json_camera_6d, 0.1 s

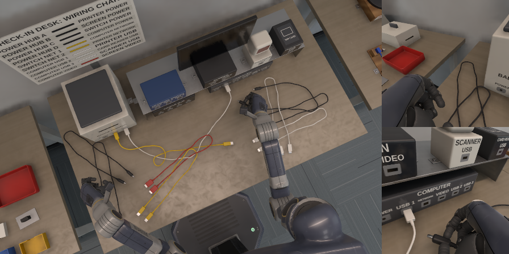R 219 -97 1236, -42 -3 91, 45 -87 18, 1, tips 18 36 106, 19 58 108, 7 45 62, -10 43 56, -22 42 51. L -337 198 1104, 10 -29 95, 98 21 -4, 13, tips 17 -27 107, 17 -67 108, 7 -43 74, -10 -40 66, -22 -39 59. Base. Camera 1996, 0 -19 -98
{"right": {"position": [0.219, -0.097, 1.236], "rotation": [-0.788, -0.484, -0.382, 0.452, -0.875, 0.176], "gripper": 0.001, "thumb": [0.018, 0.036, 0.106], "index": [0.019, 0.058, 0.108], "middle": [0.007, 0.045, 0.062], "ring": [-0.010, 0.043, 0.056], "little": [-0.022, 0.042, 0.051]}, "left": {"position": [-0.337, 0.198, 1.104], "rotation": [0.193, -0.934, -0.300, 0.976, 0.214, -0.039], "gripper": 0.013, "thumb": [0.017, -0.027, 0.107], "index": [0.017, -0.067, 0.108], "middle": [0.007, -0.043, 0.074], "ring": [-0.010, -0.040, 0.066], "little": [-0.022, -0.039, 0.059]}, "base": [0.000, 0.000, 0.000]}

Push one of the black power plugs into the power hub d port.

{"right": {"position": [0.171, -0.079, 1.234], "rotation": [-0.692, -0.632, -0.349, 0.621, -0.767, 0.159], "gripper": 0.000, "thumb": [0.021, 0.061, 0.087], "index": [0.024, 0.032, 0.087], "middle": [0.007, 0.044, 0.063], "ring": [-0.011, 0.043, 0.055], "little": [-0.021, 0.042, 0.051]}, "left": {"position": [-0.337, 0.198, 1.104], "rotation": [0.194, -0.934, -0.300, 0.976, 0.215, -0.039], "gripper": 0.013, "thumb": [0.017, -0.027, 0.107], "index": [0.017, -0.068, 0.108], "middle": [0.007, -0.043, 0.075], "ring": [-0.010, -0.040, 0.066], "little": [-0.022, -0.039, 0.060]}, "base": [0.000, 0.000, 0.000]}
